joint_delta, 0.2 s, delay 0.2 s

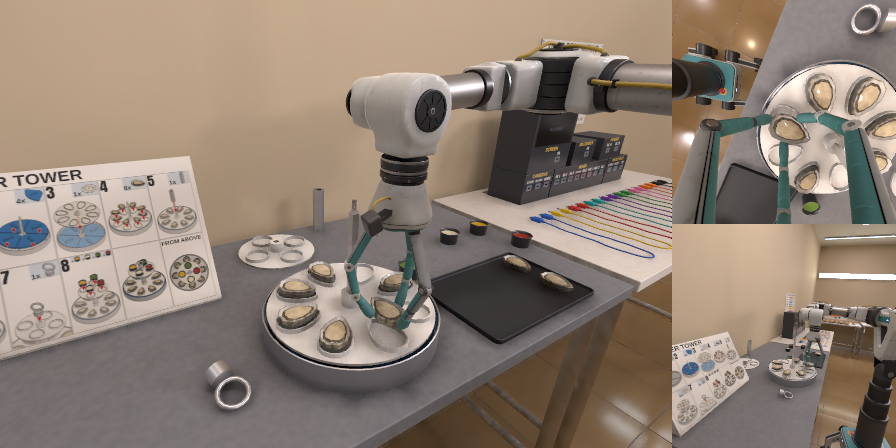R joints 96 24 -96 102 -89 85 -85, 447 23 923, 0 0 -100, 95 -31 0, 44, tips 0 -28 199, 25 14 199, -25 14 199. Torso joints 340. Base. Camera 185 405 1253, 65 -65 -38, -70 -71 1

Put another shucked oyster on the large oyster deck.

R495499497500496497496485t500505499i492497498m509495498 B500500500
